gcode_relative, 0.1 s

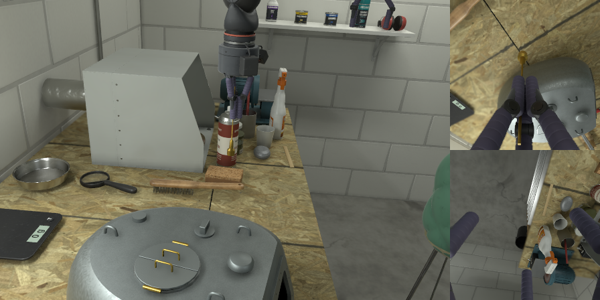R 495 7 468, 0 0 -100, 0 100 0, 102. L 492 478 306, -1 -1 -100, -76 -65 1, 3. Camera -78 1029 587, 66 -61 -42, -66 -75 6

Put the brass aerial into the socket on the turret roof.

T1 G91 G1 X0.0 Y0.0 Z0.0 A0.0 B0.0 C0.0 S102.0
T2 G91 G1 X-1.6 Y20.1 Z0.2 A-0.1 B0.0 C3.9 S0.0
